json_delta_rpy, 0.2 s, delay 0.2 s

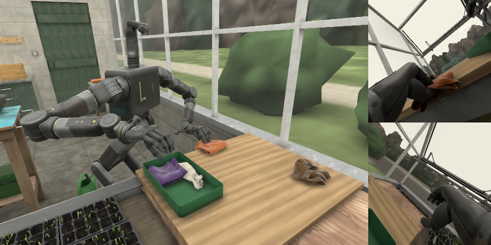R 441 -447 1030, 70 -3 -71, 71 -4 70, 50, tips 15 15 125, 21 79 125, 4 79 126, -12 80 122, -28 81 110. L 376 119 797, 72 -44 -53, -45 27 -85, 0, tips 15 -33 125, 21 -48 125, 4 -47 126, -12 -47 122, -28 -90 109. Base. Camera 782 -996 1379, -41 84 -36, 91 42 -4

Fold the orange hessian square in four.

{"left": {"position": {"x": 4.3, "y": 4.3, "z": 1.2}, "rotation": {"roll": 0.0, "pitch": 0.1, "yaw": 0.3}}}
